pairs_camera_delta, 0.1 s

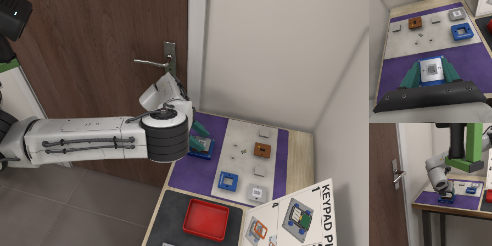R 62 61 990, 71 60 36, -27 72 -64, 55. Base. Camera 829, 0 -66 -75

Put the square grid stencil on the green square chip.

position x=+0 y=+4 z=+4 grip=-6 | base forward=+0 left=+0 turn_left=+0.0
